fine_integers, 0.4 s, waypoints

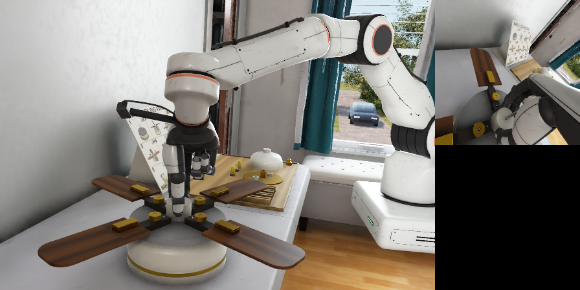R 642 298 133, 0 0 -100, 17 -99 0, 45, tips 21 32 177, 34 97 178, 9 99 178, -14 60 80, -31 59 72. Base. Camera 497 1046 432, 9 -97 -23, -99 -10 5
64206,29838,13327,31280,2623,-52,4461,2118,3189,17675,3353,9689,17814,866,9871,17793,-1406,6007,7964,-3092,5935,7245,0,0,0

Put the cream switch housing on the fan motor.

64150,29766,12914,31280,2632,-29,4542,2123,3069,17674,3362,9795,17819,867,9971,17791,-1427,6045,7929,-3035,5930,7240,-3,0,-1
